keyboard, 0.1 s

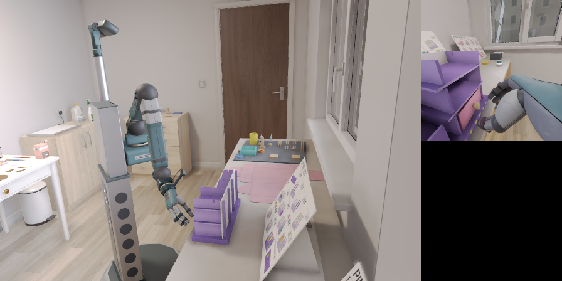R -122 612 1032, 67 71 -23, -25 -8 -97, 44, tips 15 17 124, 21 76 125, 4 76 125. Base. Camera 669, -1 28 96, 100 5 0

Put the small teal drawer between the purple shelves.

> a2 r4 w3 z3 thumb 0 -3 0 index 0 3 0 middle 0 3 0
